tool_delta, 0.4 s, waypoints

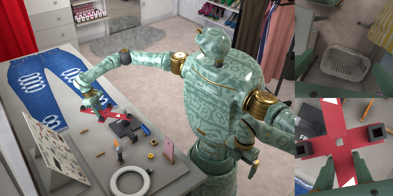R -283 968 1123, 33 94 -10, -27 -1 -96, 32. L 328 858 664, 0 100 0, 66 0 -75, 110. Base. Camera 1144, -1 61 79, 100 2 0

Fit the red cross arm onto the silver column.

R544470491519500451494 L500500500 B500500500
